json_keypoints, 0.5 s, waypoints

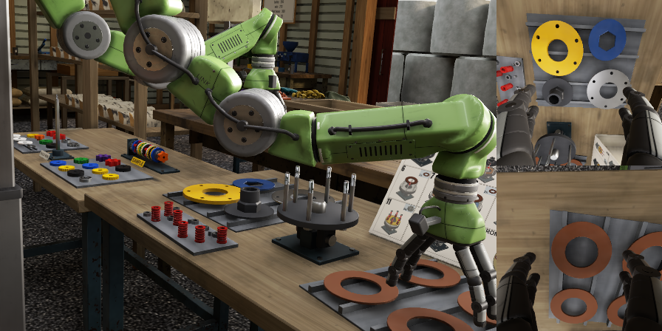R 399 -605 898, 0 0 -100, 1 100 0, 126, tips 18 -74 147, 18 74 147, -18 74 147, -18 -74 147. L 609 82 1037, 0 0 -100, 100 0 0, 126, tips 18 74 147, 18 -74 147, -18 -74 147, -18 74 147. Base. Camera -318 -1005 1250, 62 75 -22, 78 -63 6
{"right": {"points": [399.4, -605.1, 1017.9, 398.7, -678.1, 897.9, 399.9, -532.0, 898.0], "thumb": [18.4, -73.9, 146.7], "index": [18.4, 73.7, 146.7], "middle": [-18.4, 73.7, 146.7], "ring": [-18.4, -73.7, 146.7]}, "left": {"points": [608.7, 82.1, 1156.8, 682.3, 82.0, 1037.1, 536.2, 81.6, 1036.5], "thumb": [18.4, 74.0, 146.6], "index": [18.4, -74.1, 146.5], "middle": [-18.4, -74.1, 146.5], "ring": [-18.4, 74.1, 146.5]}, "base": [0.0, 0.0, 0.000]}

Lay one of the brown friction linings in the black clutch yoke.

{"right": {"points": [396.4, -599.4, 965.4, 395.9, -672.6, 845.4, 397.0, -526.5, 845.3], "index": [18.4, 73.6, 146.7], "middle": [-18.4, 73.6, 146.7], "ring": [-18.4, -73.6, 146.7]}, "left": {"points": [608.8, 81.8, 1156.9, 682.3, 81.7, 1037.1, 536.2, 81.3, 1036.6]}, "base": [0.1, 0.0, 0.000]}
